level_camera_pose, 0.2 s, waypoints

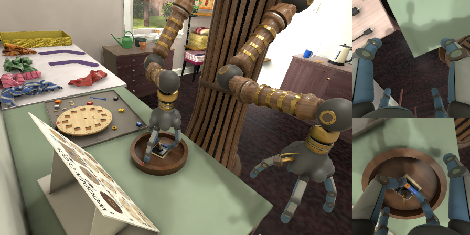R 3 561 658, 0 100 0, 86 0 -50, 43, tips 0 -31 178, 116 0 177, 0 31 179, -115 0 177. L 412 497 406, 0 100 0, -87 0 50, 195, tips 0 110 179, 110 0 179, 0 -110 179, -110 0 179. Base. Camera 603, 6 54 84, 99 -10 0
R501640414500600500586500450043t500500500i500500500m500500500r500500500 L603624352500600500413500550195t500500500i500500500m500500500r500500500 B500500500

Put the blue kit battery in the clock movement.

R501640414500600500586500450045t500498500i501500500m501500500r499500500
